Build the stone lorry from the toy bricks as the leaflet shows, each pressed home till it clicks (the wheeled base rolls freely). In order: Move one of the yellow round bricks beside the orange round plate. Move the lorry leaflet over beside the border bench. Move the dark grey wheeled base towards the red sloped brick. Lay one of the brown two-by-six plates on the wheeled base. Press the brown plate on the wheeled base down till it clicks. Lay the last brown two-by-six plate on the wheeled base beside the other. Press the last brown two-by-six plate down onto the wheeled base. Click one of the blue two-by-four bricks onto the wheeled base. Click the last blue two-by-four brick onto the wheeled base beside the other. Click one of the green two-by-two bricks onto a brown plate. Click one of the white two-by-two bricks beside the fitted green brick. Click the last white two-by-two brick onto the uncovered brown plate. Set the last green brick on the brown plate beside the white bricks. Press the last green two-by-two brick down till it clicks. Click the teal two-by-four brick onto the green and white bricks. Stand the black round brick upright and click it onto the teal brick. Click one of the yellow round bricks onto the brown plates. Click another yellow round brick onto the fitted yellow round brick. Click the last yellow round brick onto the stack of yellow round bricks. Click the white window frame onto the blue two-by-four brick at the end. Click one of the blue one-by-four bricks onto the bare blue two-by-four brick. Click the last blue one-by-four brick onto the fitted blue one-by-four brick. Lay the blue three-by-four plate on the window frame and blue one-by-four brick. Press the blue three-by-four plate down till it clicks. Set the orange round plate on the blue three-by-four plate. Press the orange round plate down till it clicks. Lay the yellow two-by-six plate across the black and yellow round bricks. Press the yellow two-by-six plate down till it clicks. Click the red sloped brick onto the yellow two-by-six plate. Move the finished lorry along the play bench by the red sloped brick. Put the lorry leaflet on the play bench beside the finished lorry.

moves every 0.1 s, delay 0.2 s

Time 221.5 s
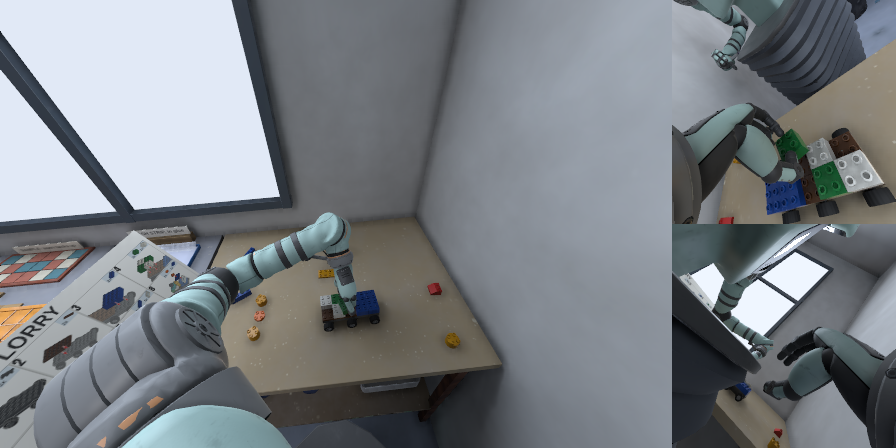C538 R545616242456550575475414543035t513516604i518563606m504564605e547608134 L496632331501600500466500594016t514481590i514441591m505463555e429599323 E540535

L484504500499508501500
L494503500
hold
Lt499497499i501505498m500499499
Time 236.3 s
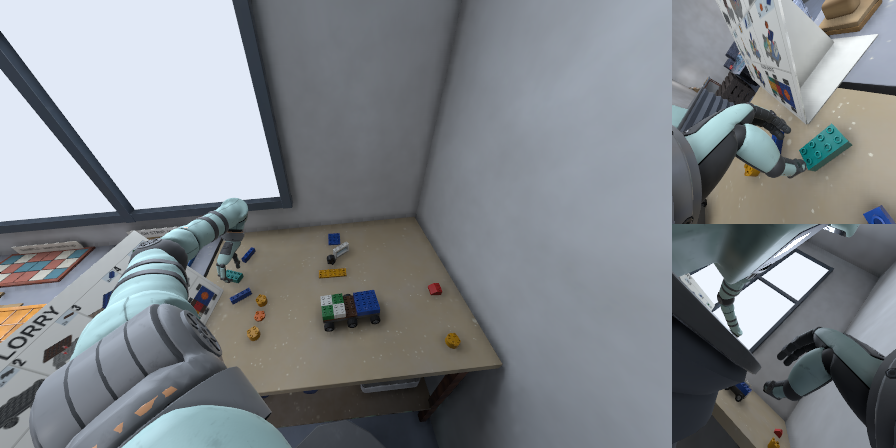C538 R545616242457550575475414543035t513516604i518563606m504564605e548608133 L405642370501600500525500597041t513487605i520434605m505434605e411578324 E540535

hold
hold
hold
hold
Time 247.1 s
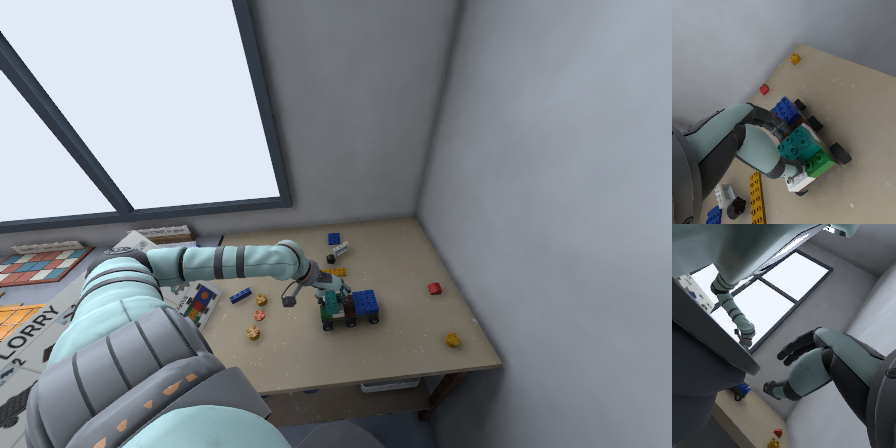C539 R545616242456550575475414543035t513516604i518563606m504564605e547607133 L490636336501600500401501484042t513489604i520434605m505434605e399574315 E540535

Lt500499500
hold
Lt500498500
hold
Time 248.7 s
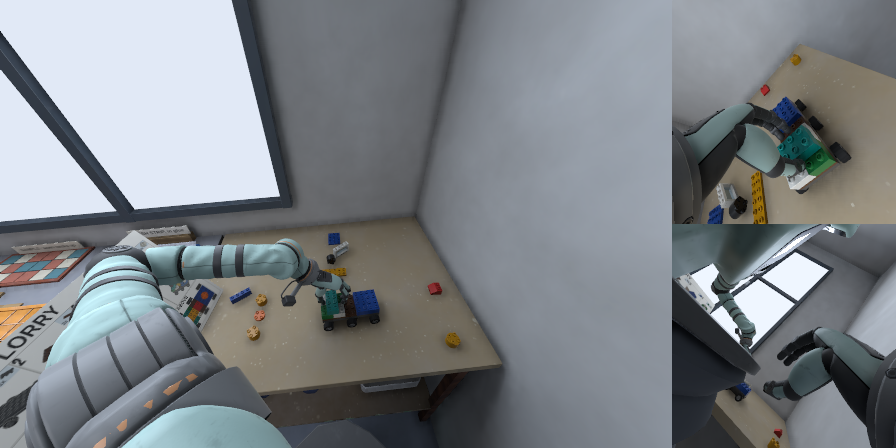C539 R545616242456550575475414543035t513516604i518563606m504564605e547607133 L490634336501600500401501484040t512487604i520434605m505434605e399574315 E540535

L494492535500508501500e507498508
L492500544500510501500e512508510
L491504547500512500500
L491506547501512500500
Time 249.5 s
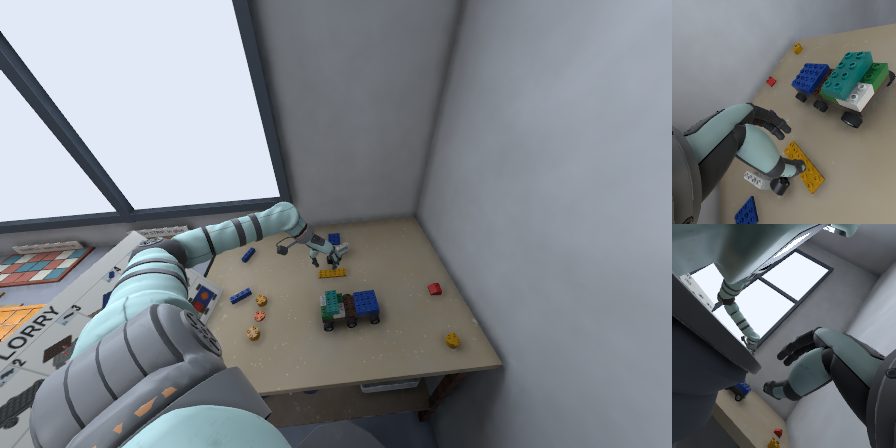C538 R545616242457550575475414543035t513516604i518563606m504564605e547608133 L484635369501600499401501512041t512488604i520434605m505434605e409577323 E540535

L492512540501510501500
L494512532501508501500
L497511518
L499509506501501502500
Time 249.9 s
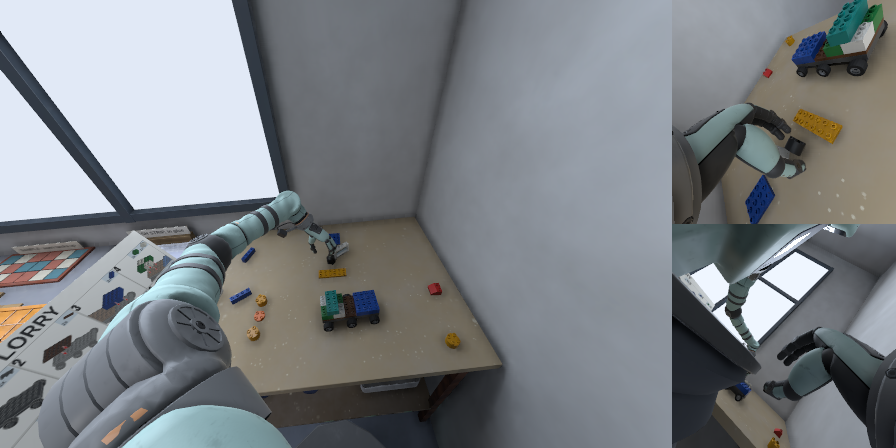C539 R545616242457550575475414544035t513516604i518563606m504564605e547607133 L480640388501600499404502528041t512488604i520434605m505434605e427583332 E540535

L499505500
hold
hold
hold
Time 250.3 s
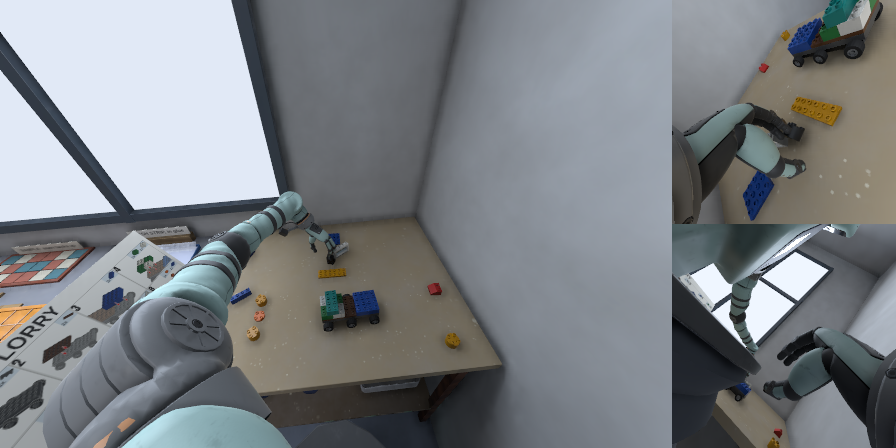C538 R545616242456550575475414543035t513516604i518563606m504564605e547607133 L480644391500600499405500530041t512488604i520434605m505434605e436584335 E540535

hold
hold
hold
L500497499
L500495500
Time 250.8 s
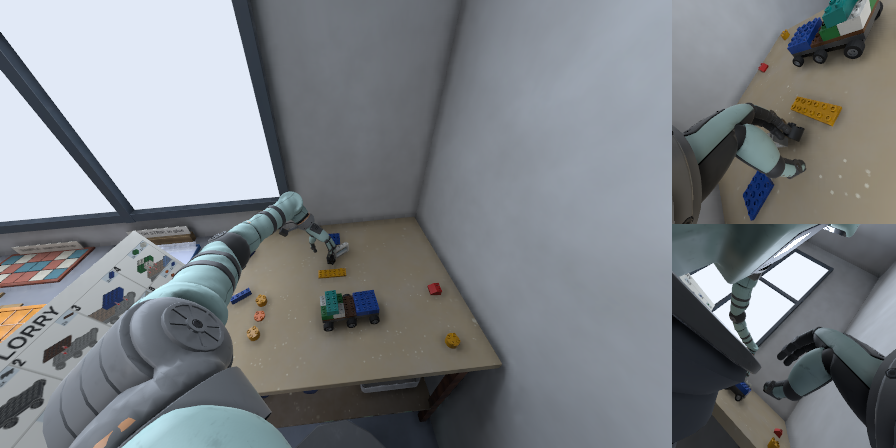C538 R545616242456550575475414543035t513516604i518563606m504564605e547608133 L480644391500600500405500530041t512488604i520434605m505434605e436584335 E540535

L500494500
L500494499
L499495498
hold
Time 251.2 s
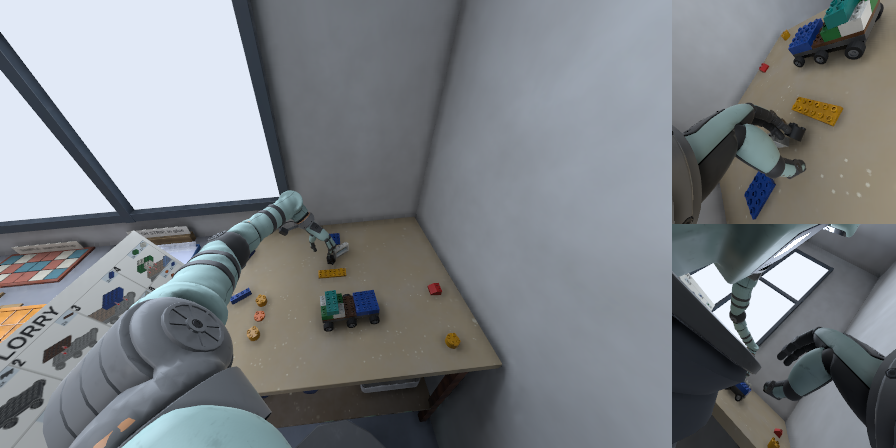C539 R545616242456550575475414543035t513516604i518563606m504564605e547608133 L480643391500600500405500530041t512488604i520434605m505434605e436584335 E540535

L500498499
hold
hold
Lt500502501i499496501m500504499
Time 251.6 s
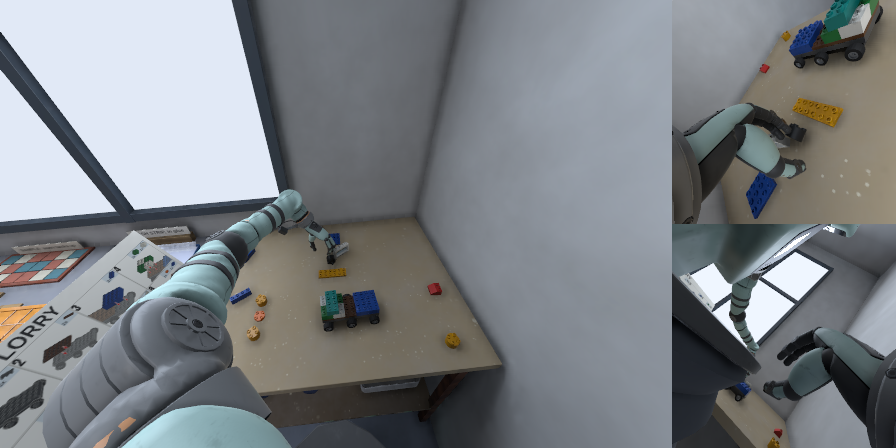C538 R545616242456550575475414543035t513516604i518563606m504564605e547608133 L479642391500600500405500530041t512488604i520434605m505434605e435584335 E540535

Lt500509501i497489501m499517490
Lt501517500i496483500m499527474
Lt501519498i494484498m500524466
Lt500515498i495488497m501513471
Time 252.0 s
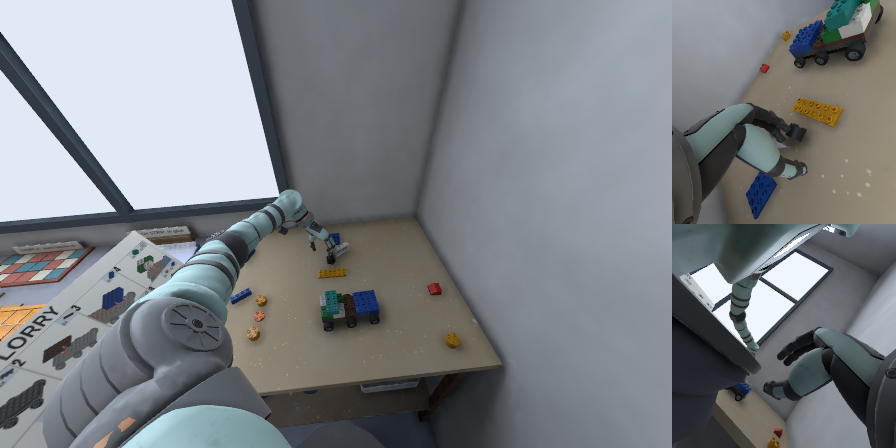C539 R545616242456550575475414543035t513516604i518563606m504564605e547608133 L480643391500600500405500530044t512493605i519426607m505445599e435584335 E540535

Lm501502484
Lm500501493
Lm500500496
hold
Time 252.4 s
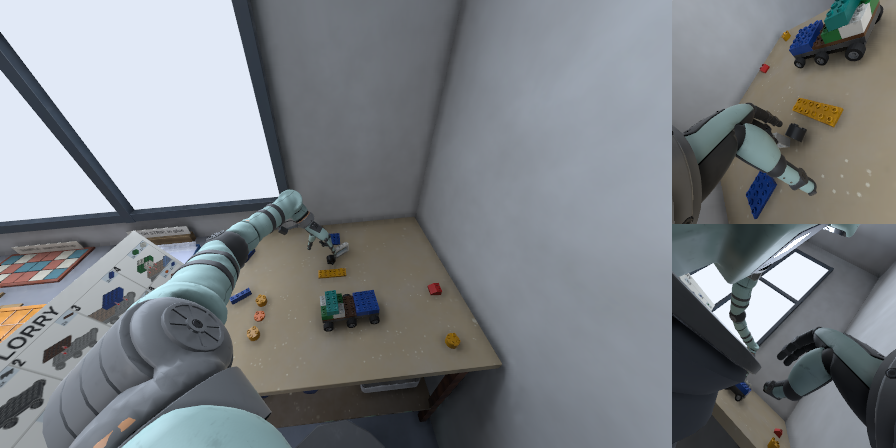C539 R545616242456550575475414543035t513516604i518563606m504564605e547608133 L480643391500600500405500530059t512510603i513412604m505463567e435584335 E540535

L500495499501500500500
L500491499
L502490497504497501500t501491501i500510501
L504493496508494502500t501485501i500516501
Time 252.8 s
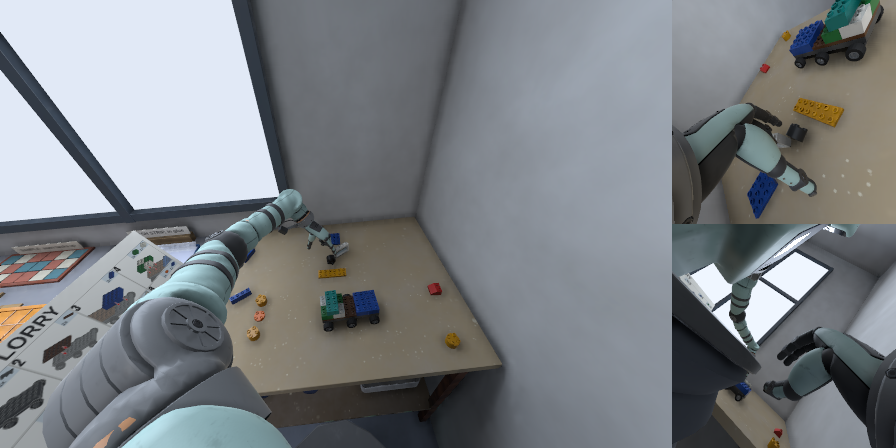C539 R545616242456550575475414543035t513516604i518563606m504564605e547608133 L480642392500600500405499530060t512511603i513411604m505463563e435584335 E540535

L506496495511491503500t500485501i500516501
L507499494513490504500t500488500i500507500
L508501494514489505500t500494500i500506500
L508502494514489505500t500497500i500503500
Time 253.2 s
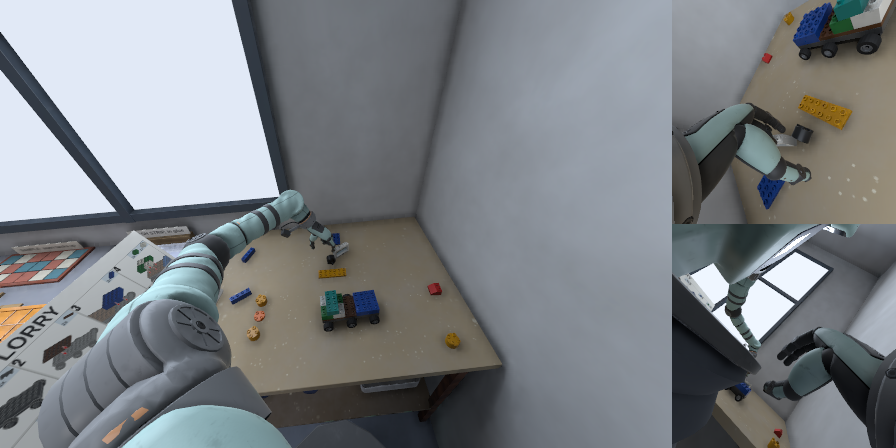C538 R545616242456550575475414543035t513516604i518563606m504564605e547607133 L482640391494599513402492519038t513496605i513427605m505463563e426583332 E540535

L508502494513489505500t500490500i500511500m500500498
L509503494513489506500t499500500i500501500m500500499
L508503495513490507500t500492499i500508499m500500499
L508503495512491507500t500502500i500497500m500500501
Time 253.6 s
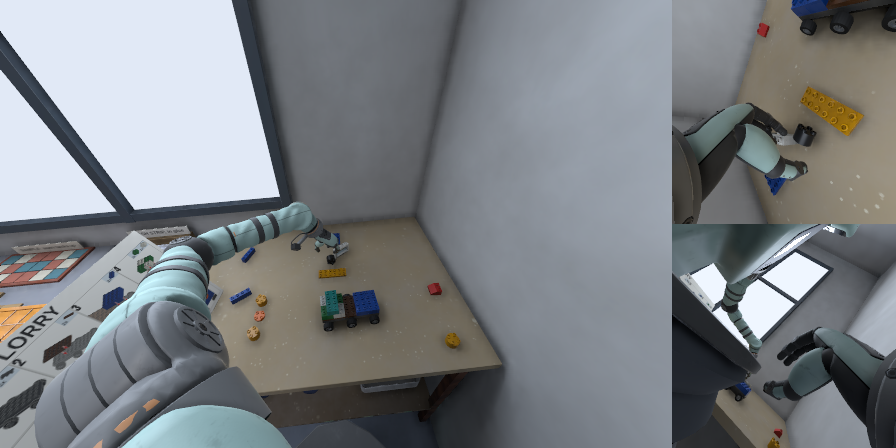C538 R545616242456550575475414543035t513516604i518563606m504564605e547608134 L485641389482593531402482499026t513488605i513435605m505463562e419581329 E540535

L507502496509492505500
L504500498506494503500
L502499499504497502500
L501499499502499501500i500499500
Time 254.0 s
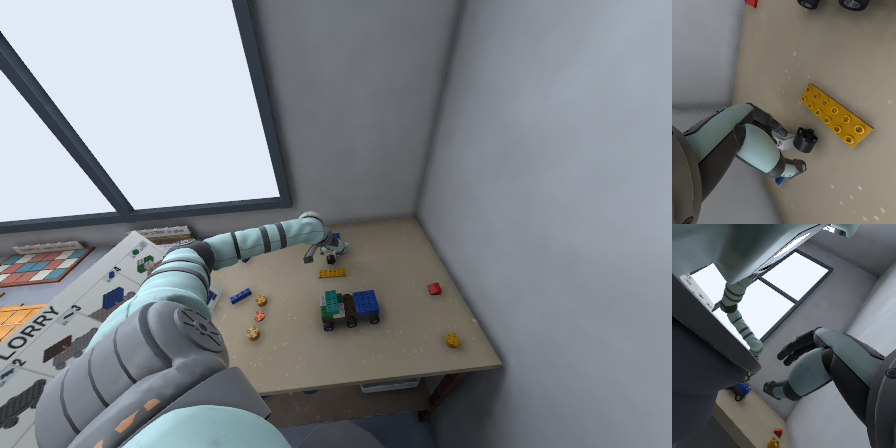C538 R545616242456550575475414543035t513516604i518563606m504564605e547608133 L487643388470586542405475483027t513488605i513433605m505463562e419583328 E540535

hold
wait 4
L499498499
hold
L499498499
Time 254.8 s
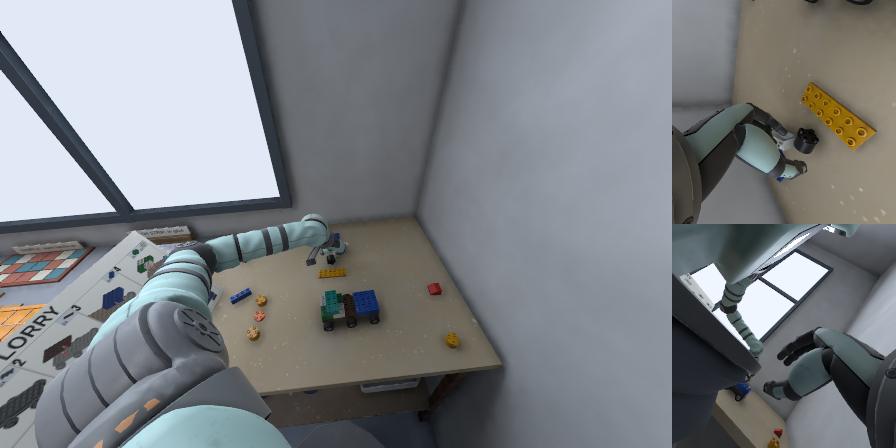C538 R545616242456550575475414543035t513516604i518563606m504564605e547608133 L488643388468584543405474481029t513489605i513432605m505463562e420584328 E540535

hold
hold
L500501499500500499500
L499505499500500498500
L499510500500500498500
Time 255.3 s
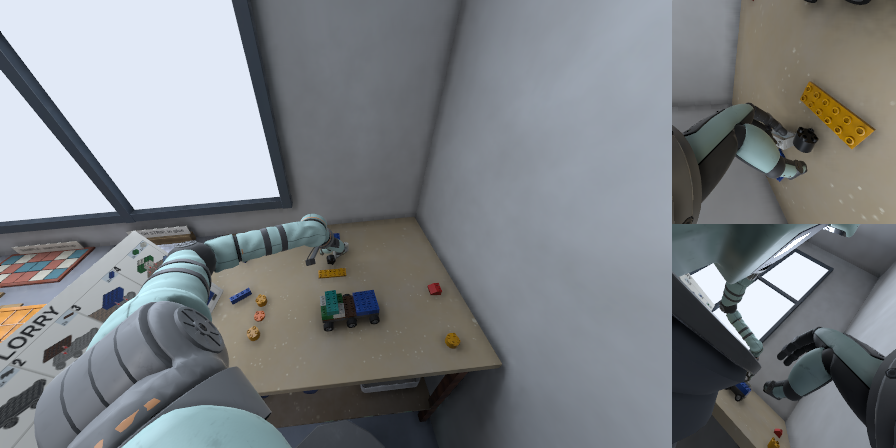C538 R545616242456550575475414543035t513516604i518563606m504564605e547608133 L487643388468584543405474481029t513489605i513432605m505463562e420584328 E540535

L499513500500500498500
L500512499
L500508499
hold
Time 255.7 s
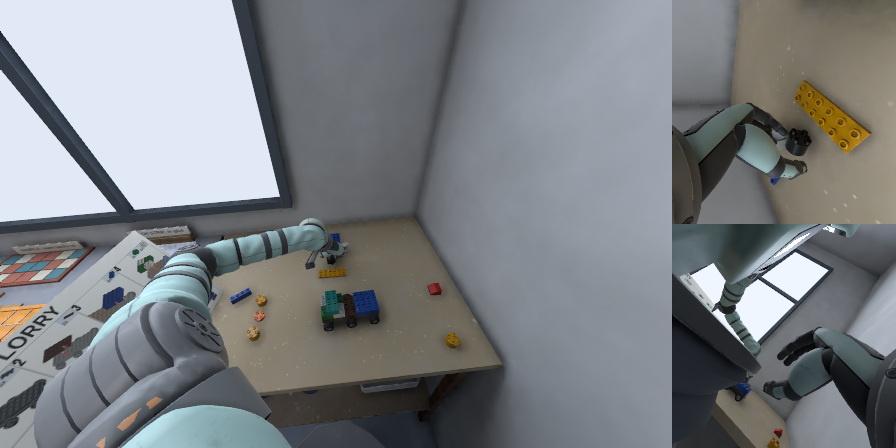C538 R545616242456550575475414543035t513516604i518563606m504564605e547608133 L487648388471585543405477481029t513489605i513432605m505463562e420586327 E540535

L500499499
Lt500497500i500503500
Lt500495500i500505500
Lt500495500
Lt500495500i500505500
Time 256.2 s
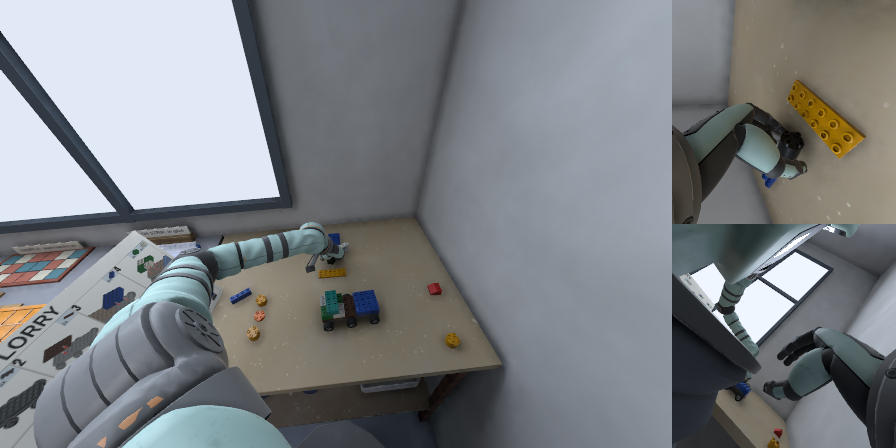C538 R545616242456550575475414543035t513516604i518563606m504564605e547608134 L487650388471585543405477481028t513489605i513433605m505463562e420588326 E540535

Lt500495500i500504500
Lt500496500i500504500
Lt500496500i500504500
Lt500495500i500504500
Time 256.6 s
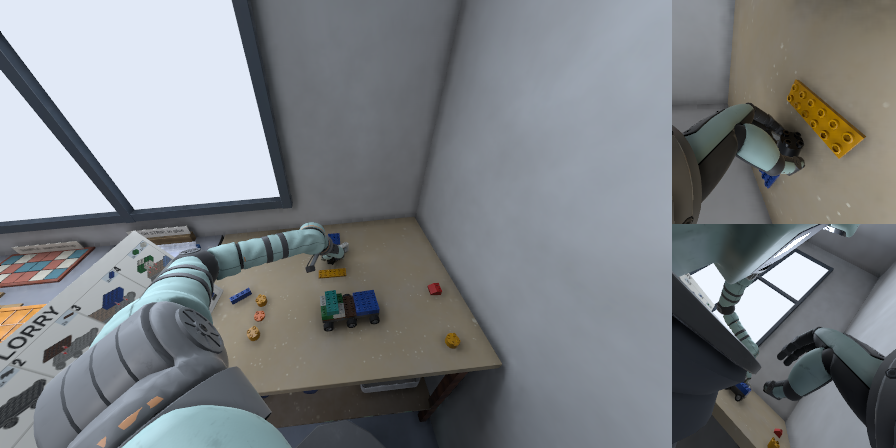C538 R545616242456550575475414543035t513516604i518563606m504564605e547608133 L487650388471585543405477481019t513483605i513439605m505463562e420588326 E540535

Lt500496499i500503499
Lt500493498i501507498m500500498
Lt500491498i501509498m500500497
hold
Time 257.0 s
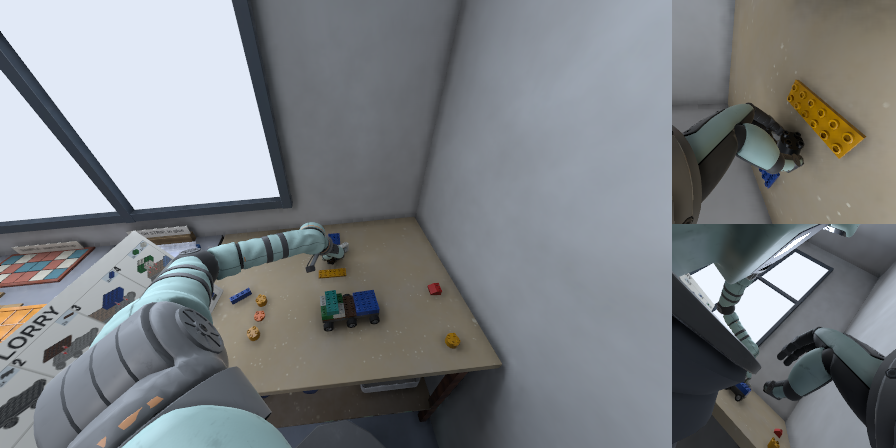C538 R545616242456550575475414543035t513516604i518563606m504564605e547608133 L487650388471585543405477481016t513481605i513440605m505463562e420588326 E540535

Lt501491498m500500497
Li501509498m500500497
hold
L500497499m500500497
L500493499
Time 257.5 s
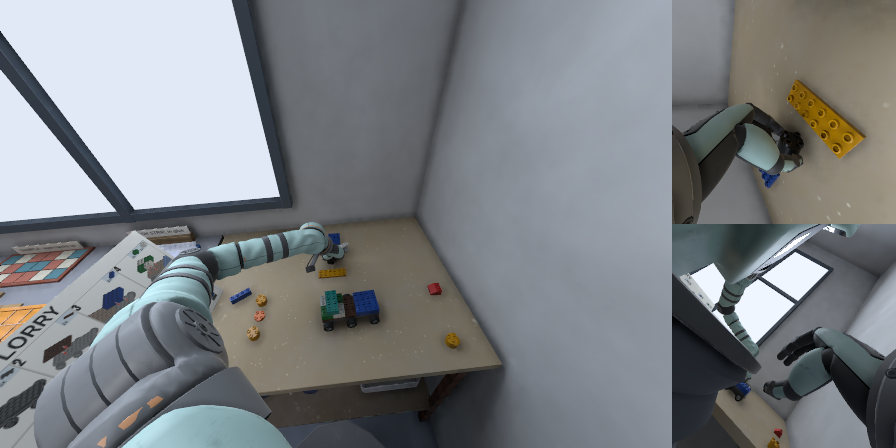C538 R545616242456550575475414543035t513516604i518563606m504564605e547608133 L487650388471585543405477481015t513480604i513441605m505463558e420588326 E540535

L500487498499499499500
L497483495493497496500m500500498
L494483491486494493500
L493488488481491491500
